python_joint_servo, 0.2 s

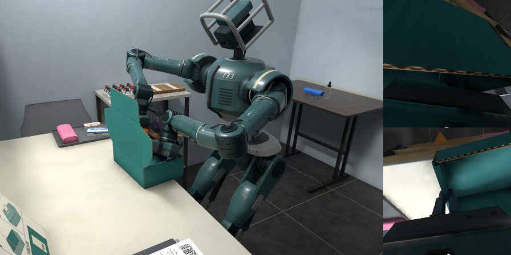R joints 103 37 -110 116 -101 70 -105, 444 -118 864, 25 3 -97, -10 99 0, 9. L joints 77 26 -94 115 -132 101 -82, 446 106 824, 45 27 -85, -22 96 18, 0. Torso joints 319. Base. Camera 848 942 1374, -51 -78 -37, -85 53 3
right.servo_j([1.790, 0.648, -1.920, 2.020, -1.761, 1.220, -1.835])
right.gripper.move(0.009)
left.servo_j([1.346, 0.461, -1.648, 2.000, -2.308, 1.767, -1.440])
left.gripper.move(0.000)
torso.move(0.319)
base.move(0.000, 0.000, 0.000)

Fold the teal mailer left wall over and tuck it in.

right.servo_j([1.790, 0.655, -1.923, 2.014, -1.754, 1.223, -1.856])
right.gripper.move(0.000)
left.servo_j([1.338, 0.482, -1.674, 2.024, -2.368, 1.751, -1.418])
base.move(0.000, 0.000, -0.001)
